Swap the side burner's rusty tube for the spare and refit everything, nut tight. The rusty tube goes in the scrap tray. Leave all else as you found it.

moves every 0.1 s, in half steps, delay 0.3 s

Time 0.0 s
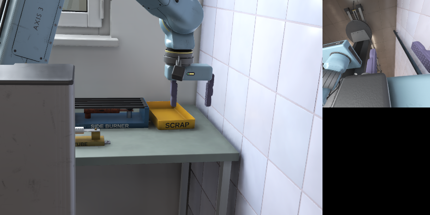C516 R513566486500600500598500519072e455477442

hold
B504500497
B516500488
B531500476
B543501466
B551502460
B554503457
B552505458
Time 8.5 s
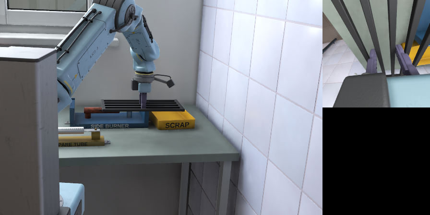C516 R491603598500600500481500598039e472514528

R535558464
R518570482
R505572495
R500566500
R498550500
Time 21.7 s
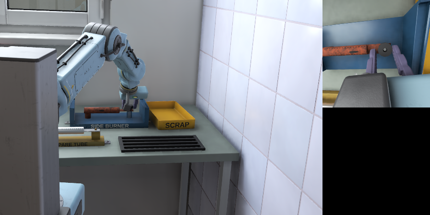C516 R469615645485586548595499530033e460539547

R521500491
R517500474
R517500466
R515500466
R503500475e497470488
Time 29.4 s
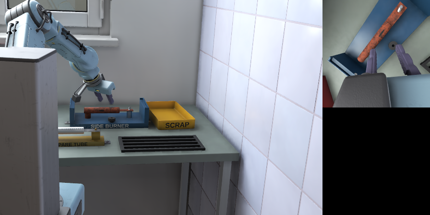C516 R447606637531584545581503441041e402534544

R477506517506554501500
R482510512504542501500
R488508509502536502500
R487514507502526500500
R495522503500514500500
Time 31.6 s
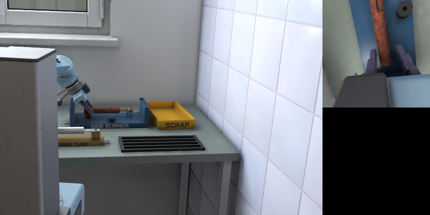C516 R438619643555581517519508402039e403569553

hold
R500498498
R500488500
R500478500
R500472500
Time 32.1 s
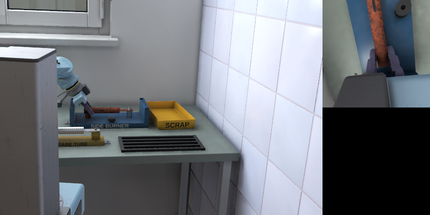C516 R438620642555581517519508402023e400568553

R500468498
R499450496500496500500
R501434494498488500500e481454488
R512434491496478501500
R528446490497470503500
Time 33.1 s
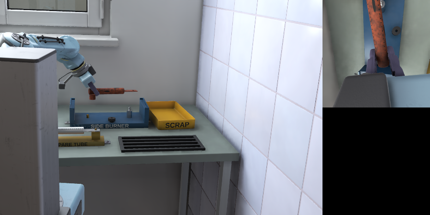C516 R443600640548583527541506409023e397548548

R576496500497464503500
R575496498497464503500
R575496498497464503500
R573496496495464503500
R573496498495464503500e594490498
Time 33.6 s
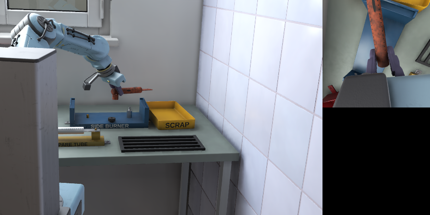C516 R464599640534586538570504428023e415535548

R577498497497462505500e596500497
R577502497497462505500
R580514499497466503500
R580526503497468503500
R575544506498476502500
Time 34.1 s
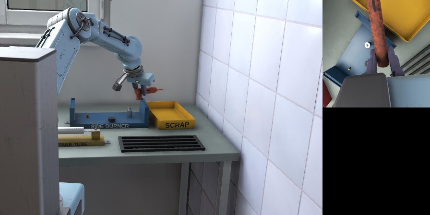C516 R487599639514589544592505460023e446532547

R561552507500486500500
R538544506500494500500
R523528503500496500500
R513512503500498500500
R506506501
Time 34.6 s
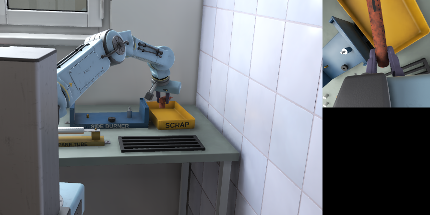C516 R505608640502590543598506481023e464546548

hold
hold
hold
R497508513510500498500
R493520522518500498500
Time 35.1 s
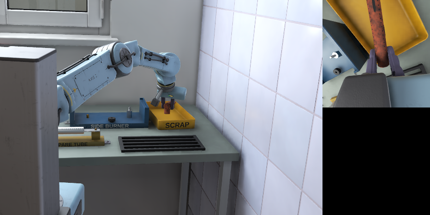C516 R509612640501590543598507482023e468552548

R492540518514500499500
R497550507
R500544502502500500500
R500530500
R500518500
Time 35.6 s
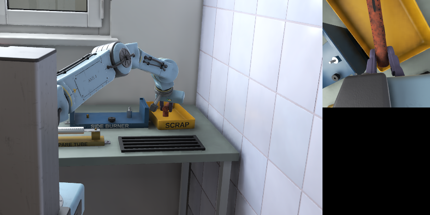C516 R507617644502586550598507483023e468553549

R500516500
R500510500
hold
hold
R500504500498500500513
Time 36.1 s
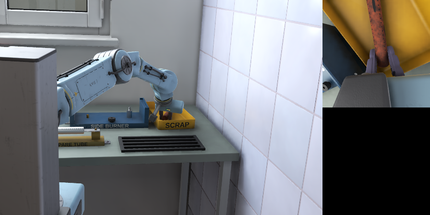C516 R507625644502586551598507483023e468557549

R498500500
R496496501
R492490502
R494484501
R497470497500500500508
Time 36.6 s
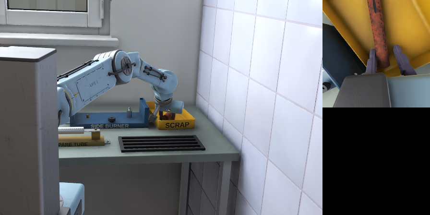C516 R507625644502586551598507483036e468558550

R494450483500504502500
R486436466499510504500
R476432446495516507500
R468436431494522510500
R449448425492526512500e435396467
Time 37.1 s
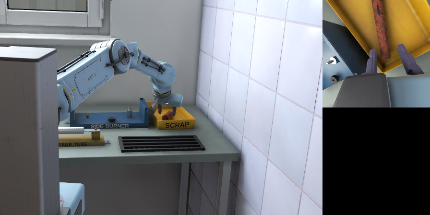C516 R505616642503586551598508481044e466550549

R425464422489532515500e419408469
R404482427489536517500e411422471
R395496431489538517500
R392504436487538517500
R390506436487538517500
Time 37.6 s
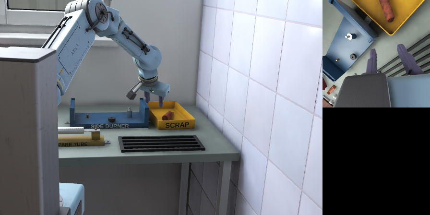C516 R491602623505590544589517457044e452521540

R389506435490538519500
R387506435490538519500
R390506438489538517500
R386506437489538517500
R388506437487536517500
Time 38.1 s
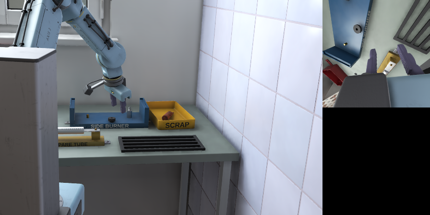C516 R461603604503594534564524427044e428507532

R390506436487538517500e420488461
R398522447491534516500e428500473
R414544462493528514500e447514491
R447558483493518508500
R476560503497506503500
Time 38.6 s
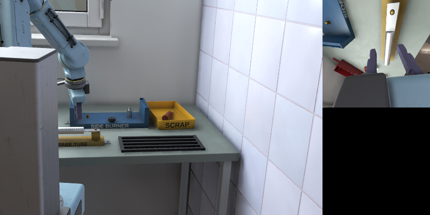C516 R431604587498597524530523407044e405501521

R496550509
R500536508
R499518504
R500508502
hold
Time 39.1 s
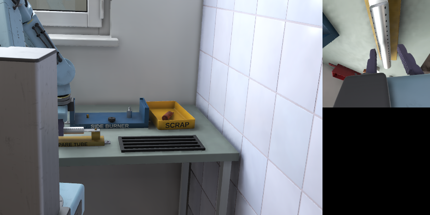C516 R421619585496598521519521404044e398509526

hold
R498500500
hold
R500500500
hold
R500500500500500500469
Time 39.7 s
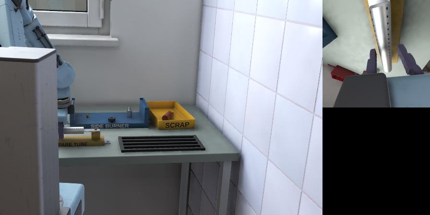C516 R421620585496598521519521404044e399509527

R501502496
R503502487
R504502489
R501500496
R500500500500502500500
hold
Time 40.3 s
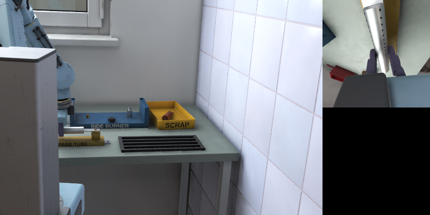C516 R421621583496598521519521404024e399509526

R500492500
R500484500
R500476498
R500472500
R508464508
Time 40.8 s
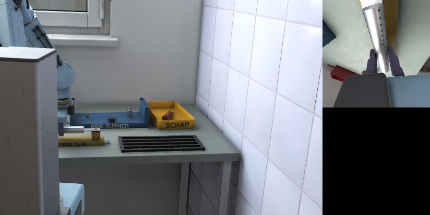C516 R421620583496598521518521404023e399508526

R521458522
R542468542
R561486560
R571496572
R574496576
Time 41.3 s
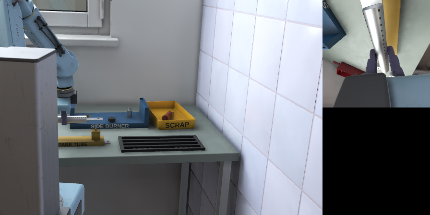C516 R426610588496598521518521404023e401506524

R568496577
R563498580
R546498588
R525500595
R505502595
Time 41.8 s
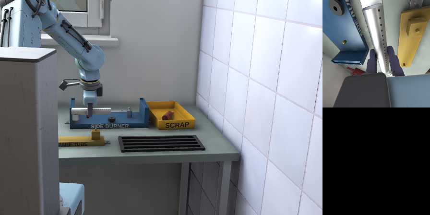C516 R445609609496598520518521404023e413518538

R494502592
R488502583502500500500
R487506572
R490508564
R491512541
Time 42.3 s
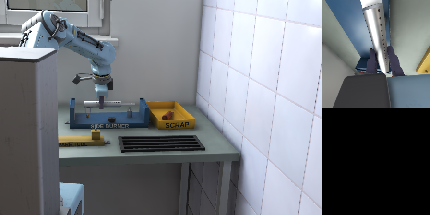C516 R448610632496598520518521404023e420534548

R494520518
R497516505
R500508502
hold
hold
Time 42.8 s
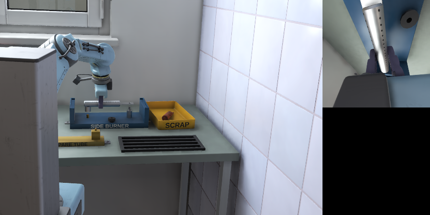C516 R445614644496598521518521404023e427551555

R500500500
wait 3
R500500500
R498504500
R498508500
R500510500
R500510500
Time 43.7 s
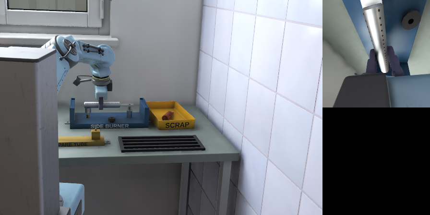C516 R445615644496598521518521404023e427552555

R500508500
R500508500
R500508500
R500510500
R500510500
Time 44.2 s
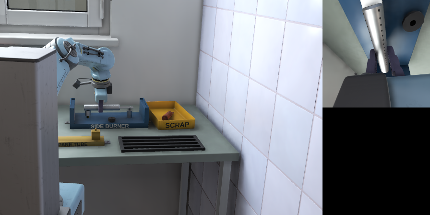C516 R445617644496598521518521404023e427553555

R500510500
R500508500
R500508500
hold
hold
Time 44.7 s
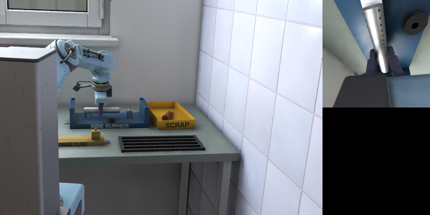C516 R445620644496598521518521404023e427555556

R500504500500500498517
R500500500
R500496502
R499492506
R500484502
R501474496500498500503
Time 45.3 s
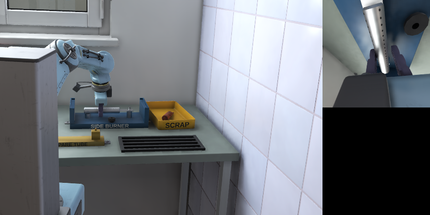C516 R445620644496598521518521404038e427555556

R503460487503486495500e481458490
R506454482506472490500e474440483
R509464477509456484500e473434479
R513482477512444479500
R511492477513438477500
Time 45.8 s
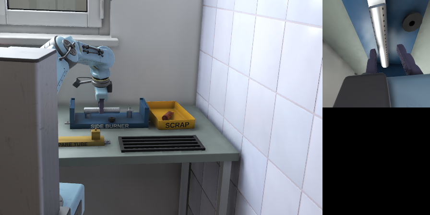C516 R446615643497598522523522405043e426551555

R509492477515438476500
R511494477515438476500
R513498477513440477500
R511506477513440477500
R513516475513438475500
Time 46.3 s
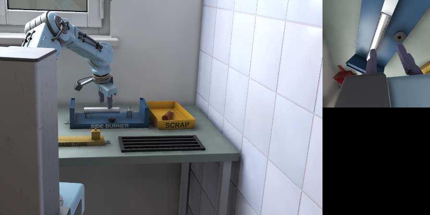C516 R449609637501594533571523433043e422532548

R514528470513440477500
R510538471512446479500
R508532480509460486500
R503522487506474490500
R505510493503486495500
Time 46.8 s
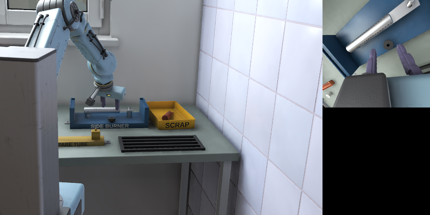C516 R452612630498589546599508487043e434520542

R502506498502494498500
hold
hold
hold
R502506502
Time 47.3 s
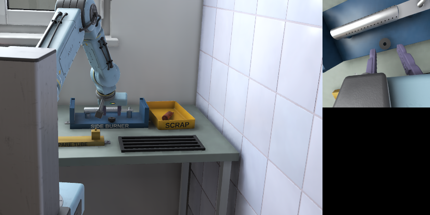C516 R453617627495586550599500510043e444520541

R503516505
R503524512
R501526514
R501524512
R500516510
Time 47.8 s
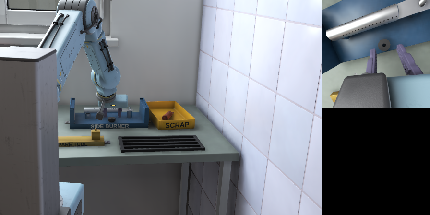C516 R454620628495586550600500510043e445521542

hold
R498502502
hold
hold
hold
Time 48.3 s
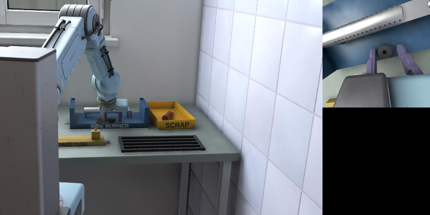C516 R454624630495586550600500510043e445526545

R506500501500500500471
R509500502
R506500501
hold
hold
R500498500
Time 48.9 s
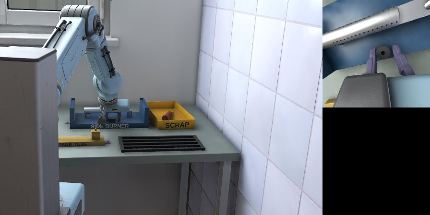C516 R455624631495586550600500510029e446526545

R500486500
R500470500
R500448500
R503434503498498500500
R513442511498488500500
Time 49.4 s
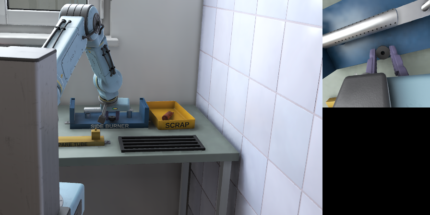C516 R455622631495586550600500510027e446526544

R526462523500476500500
R534482531500470502500
R536496533500468502500
R536502533500466500500e545554517
R538502533500466500500
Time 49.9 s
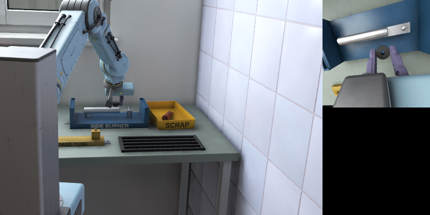C516 R459609634489587548597500522027e447521541

R534502531502468500500
R535504529502470500500
R522510518500480500500
R508514508
R503508503
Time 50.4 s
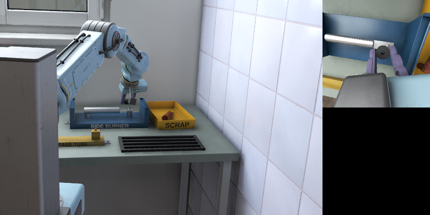C516 R469609643474587543586500552027e460537546

R502506500500500500500
hold
hold
hold
hold
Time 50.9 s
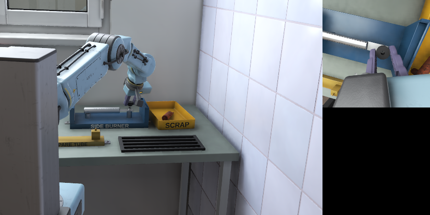C516 R471612645471587541582500557027e463546548

R500500500
R498504500
R498508500
R498510500
R500510500
R500510500
R500510500
R500508500
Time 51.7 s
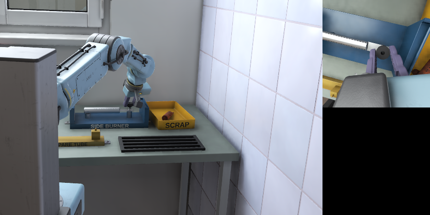C516 R470613645471587541582500557027e463546549

R500508500
hold
hold
R500504500500516500500
R498504502500532500500
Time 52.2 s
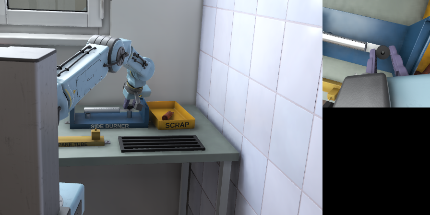C516 R470615645472587541582500557027e463547549

R498504502500538500500
R499502504500536500510
R503500503500522500504
R505496505500508500500
R502496516
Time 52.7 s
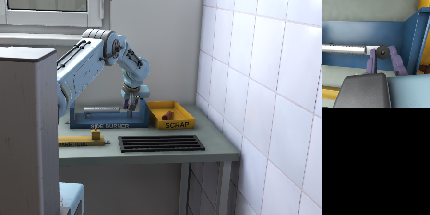C516 R470615646481586547593500537027e459543549

R496496528
R487498517
R482498500
R488498482
R499500469
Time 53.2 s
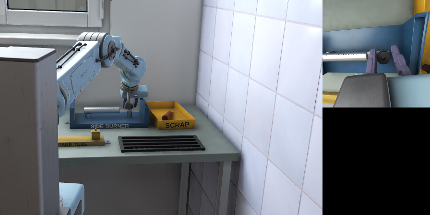C516 R469615649484587548595500531032e456545550

R506502462
R507500466
R512500481
R516500500
R510502518
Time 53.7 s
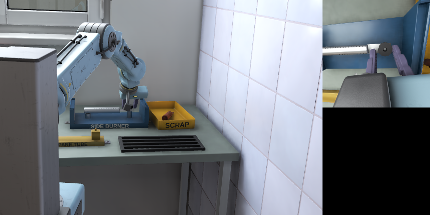C516 R470615643485586548595500531033e457538548

R499500531
R494500536
R491500535
R488500519
R484500502
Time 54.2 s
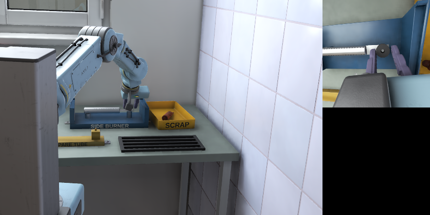C516 R470615646484587547595501531032e458541548

R487498480
R499498469
R506500464
R507500466
R512500481
